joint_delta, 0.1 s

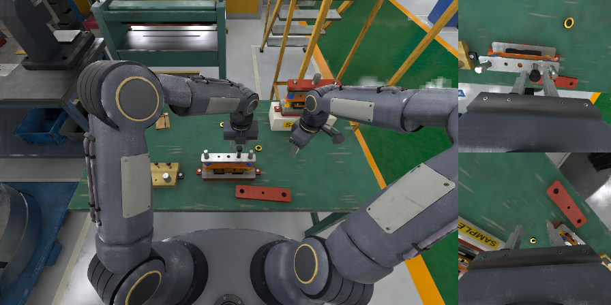R joints 11 23 13 106 -31 56 -25, 437 -246 202, 0 0 -100, -71 71 0, 51. L joints -32 47 2 88 -21 58 47, 454 -38 188, 0 0 -100, 0 -100 0, 33. Torso joints 584. Base. Head 0 56. Camera 44 -1 766, 56 0 -83, 0 -100 0

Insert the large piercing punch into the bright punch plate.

L497489502494504517497500 B500500500
